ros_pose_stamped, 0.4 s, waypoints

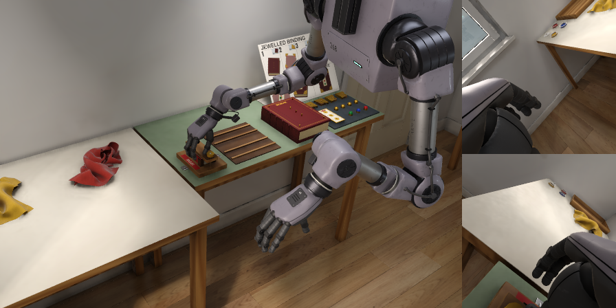R 371 -365 80, 6 2 -100, 95 31 6, 34, tips 14 28 123, 23 77 125, 5 76 125, -11 40 66, -27 38 59. L 370 290 272, 0 0 -100, -100 0 0, 96, tips 15 12 123, 26 -105 124, 5 -106 125, -16 -106 122, -40 -102 103. Base. Camera 796 1020 1039, -30 -78 -55, -94 34 4
right_pose: {position: {x: 0.3706, y: -0.3648, z: 0.0797}, orientation: {x: 0.585, y: 0.810, z: 0.026, w: 0.018}}
right_gripper: {position: 0.0338}
right_thumb: {thumb_x: 0.0140, thumb_y: 0.0277, thumb_z: 0.1227}
right_index: {index_x: 0.0232, index_y: 0.0767, index_z: 0.1252}
right_middle: {middle_x: 0.0050, middle_y: 0.0763, middle_z: 0.1249}
right_ring: {ring_x: -0.0113, ring_y: 0.0399, ring_z: 0.0657}
right_little: {little_x: -0.0271, little_y: 0.0378, little_z: 0.0590}
left_pose: {position: {x: 0.3701, y: 0.2900, z: 0.2717}, orientation: {x: 0.707, y: -0.707, z: 0.000, w: 0.000}}
left_gripper: {position: 0.0960}
left_thumb: {thumb_x: 0.0150, thumb_y: 0.0120, thumb_z: 0.1231}
left_index: {index_x: 0.0259, index_y: -0.1054, index_z: 0.1244}
left_middle: {middle_x: 0.0050, middle_y: -0.1062, middle_z: 0.1253}
left_ring: {ring_x: -0.0161, ring_y: -0.1063, ring_z: 0.1217}
left_little: {little_x: -0.0397, little_y: -0.1020, little_z: 0.1032}
base: {forward: 0.0000, left: 0.0000, turn_left: 0.000}

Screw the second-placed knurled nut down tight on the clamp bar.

right_pose: {position: {x: 0.3335, y: -0.3615, z: 0.0775}, orientation: {x: 0.584, y: 0.812, z: 0.000, w: -0.002}}
right_gripper: {position: 0.0461}
right_thumb: {thumb_x: 0.0142, thumb_y: 0.0150, thumb_z: 0.1242}
right_index: {index_x: 0.0233, index_y: 0.0768, index_z: 0.1252}
right_middle: {middle_x: 0.0050, middle_y: 0.0760, middle_z: 0.1249}
right_ring: {ring_x: -0.0114, ring_y: 0.0399, ring_z: 0.0658}
right_little: {little_x: -0.0273, little_y: 0.0379, little_z: 0.0588}
left_pose: {position: {x: 0.3699, y: 0.2904, z: 0.2718}, orientation: {x: 0.707, y: -0.707, z: 0.000, w: 0.000}}
left_thumb: {thumb_x: 0.0150, thumb_y: 0.0119, thumb_z: 0.1231}
